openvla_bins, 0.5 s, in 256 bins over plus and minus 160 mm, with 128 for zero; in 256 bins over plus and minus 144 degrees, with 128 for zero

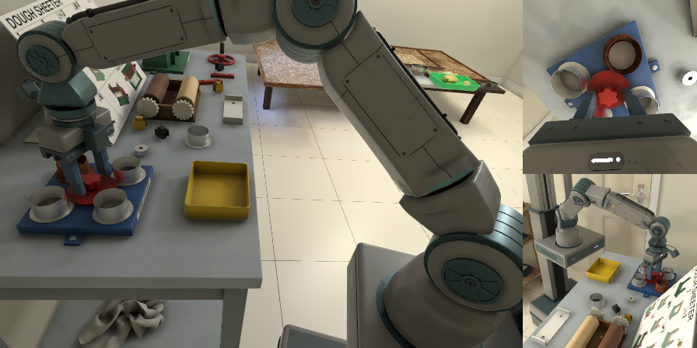R -310 7 568, -12 79 61, 28 -56 78, 52. Base. Camera 438, 11 -78 -61

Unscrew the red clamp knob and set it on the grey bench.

128 128 128 125 147 143 121 128 128 128
